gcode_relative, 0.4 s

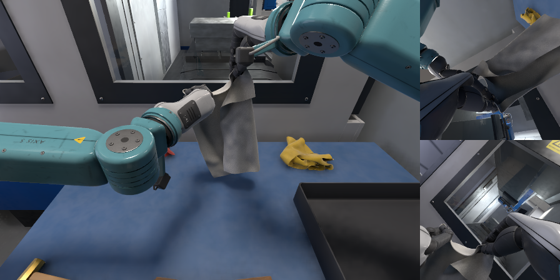R 625 -55 354, 52 17 -84, 80 25 55, 0, tips 14 39 125, 21 48 125, 6 50 125. L 606 45 294, 96 23 -16, -27 90 -34, 0, tips 15 -44 125, 23 -50 126, 5 -51 125. Base. Head 0 36. Camera 203 0 469, 81 0 -58, 0 -100 0

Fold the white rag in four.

T1 G91 G1 X-4.6 Y-11.1 Z-21.4 A-0.1 B1.5 C5.2 S0.0
T2 G91 G1 X-1.7 Y10.6 Z32.2 A-10.0 B8.4 C0.1 S0.0
